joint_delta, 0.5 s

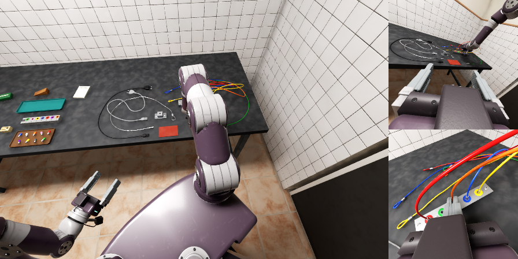R joints 29 52 33 80 34 -45 -10, 506 -530 71, 47 -70 -54, -83 -56 0, 2. L joints 26 43 49 104 -89 -86 -5, 361 86 160, 43 -90 -7, -88 -44 19, 94. Torso joints 768. Camera -5 -47 810, 40 -36 -84, -66 -75 0

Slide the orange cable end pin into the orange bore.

R495542496470510494489498
